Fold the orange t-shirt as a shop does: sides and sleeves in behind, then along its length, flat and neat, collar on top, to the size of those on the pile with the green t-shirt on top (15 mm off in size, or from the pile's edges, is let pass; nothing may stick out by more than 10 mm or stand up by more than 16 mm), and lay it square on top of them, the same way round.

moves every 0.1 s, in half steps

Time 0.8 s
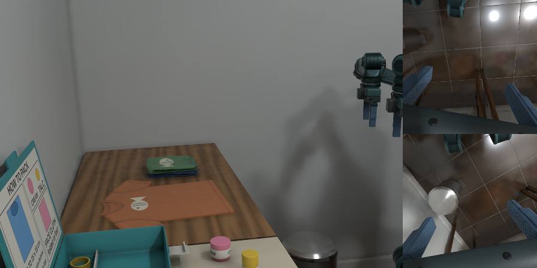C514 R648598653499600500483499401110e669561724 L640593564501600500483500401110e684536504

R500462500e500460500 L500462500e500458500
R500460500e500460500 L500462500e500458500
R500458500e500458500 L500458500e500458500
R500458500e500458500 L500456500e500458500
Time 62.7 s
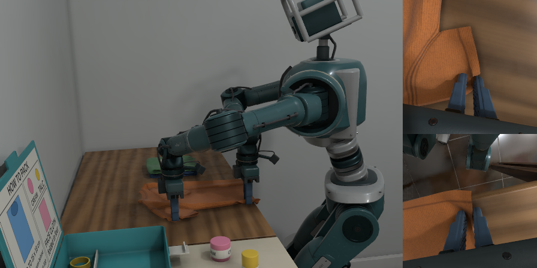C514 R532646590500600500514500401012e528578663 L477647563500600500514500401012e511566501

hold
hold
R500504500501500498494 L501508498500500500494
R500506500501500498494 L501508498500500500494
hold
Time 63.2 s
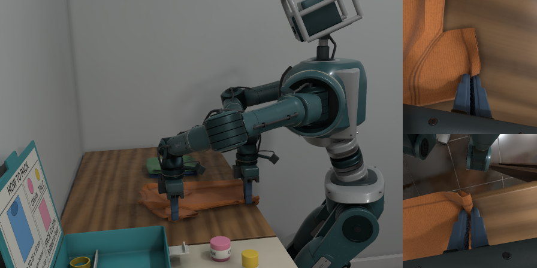C514 R532646590500600500514500401005e528578663 L477647563500600500514501401003e511566501

hold
hold
R500504500500500500490
hold
R500506500
L502506501
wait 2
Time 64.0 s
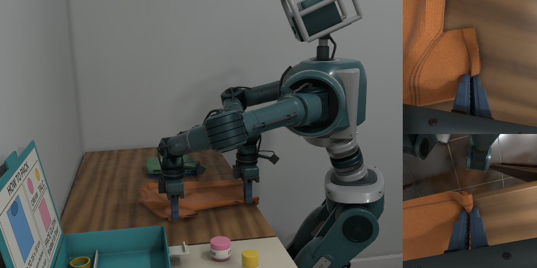C514 R532646590500600500514500401004e528578663 L477647563500600500514500401003e511566501

L501508498
hold
hold
hold
hold
hold
hold
hold
hold
hold
hold
hold
hold
hold
hold
hold
L501506498
hold
L501508498
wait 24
R500502500498500499500 L502500501
R499496502 L501490503498502499500
R499494502 L500484504
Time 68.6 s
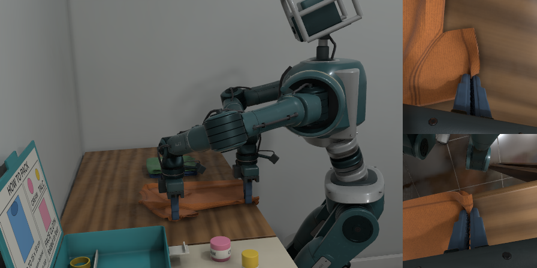C514 R531646590500600500514500401004e528578664 L477646563500600500514500401003e511566501

R499494502498500499500 L500480506
R499494502496500499500 L500478506498500499500
R499494502 L499478508
R499494504496500499500 L498480510498500499500
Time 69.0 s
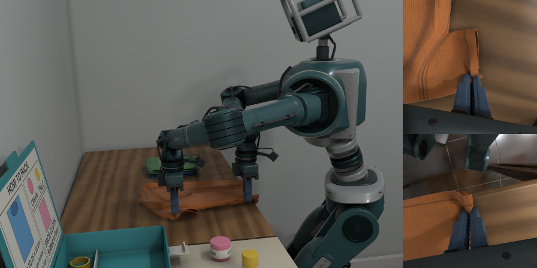C514 R531645590501600498514498401004e528577665 L477642565500600499513499401003e510564502

R500494504496500500500 L498480512498500499500
R500494504494502500500 L497478514
R500496504494502500500 L499478515498500499500
R499496504494500498500 L499478515496500499500
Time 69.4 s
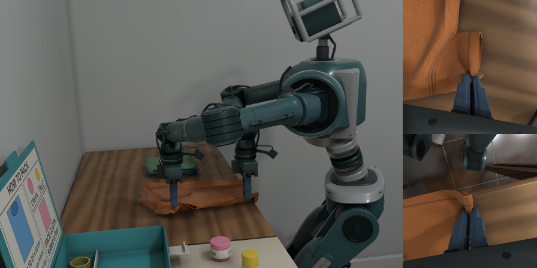C514 R531643591501600494513494401004e528577669 L476637567501600498513498401003e509563504

R499496504492500497500 L496480516496500500500
R500496504492500499500 L498480516496500500500
R500496506492500499500 L497480518496500499500
R500496506492500499500 L497482520496500499500
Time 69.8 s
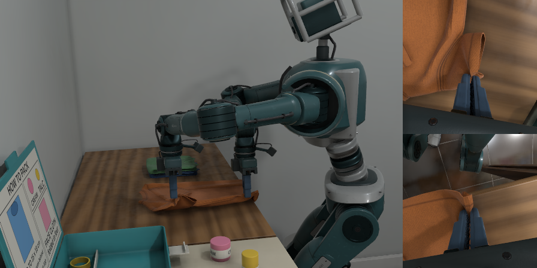C514 R531642592502599488513488402004e529578673 L476633571501600494513494401003e506561507

R500496506492500499500 L496482522494500500500
R499496508492500499500 L497482525494500500500
R499494508490500498500 L497480526494500500500
R499494508490500498500 L496482528492500499500
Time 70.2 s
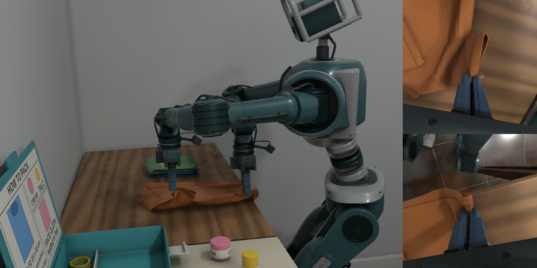C514 R531641594503598482513482403004e530578679 L475629576501599490513490401003e503560513

R497496508490500498500 L495482530492500499500e480484542
R499496508488500498500 L495486530492500499500
R499496508488500498500 L495488530492500499500
R499498508488500498500 L497492531490500498500
